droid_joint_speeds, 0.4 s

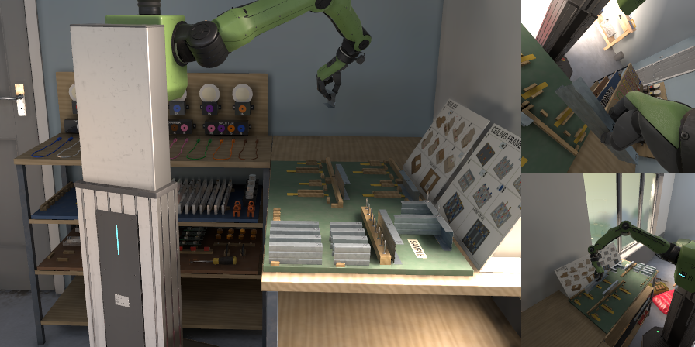R joints -43 131 76 63 29, 521 -409 290, 42 -1 -91, -30 94 -14, 0, tips 15 40 124, 24 51 124, 9 51 125, -10 43 56. Torso joints 787. Base. Camera -1392 -905 579, 89 35 -28, 37 -93 0

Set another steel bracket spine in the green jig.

[0.00, 0.00, -0.01, 0.01, 0.00, 1.00, 0.000, 0.000, 0.000, 0.000, 0.000, 0.000, -0.001, 0.001, 0.000, 0.000, 0.000, 0.000, -0.089, 0.000, 0.000, 0.000]
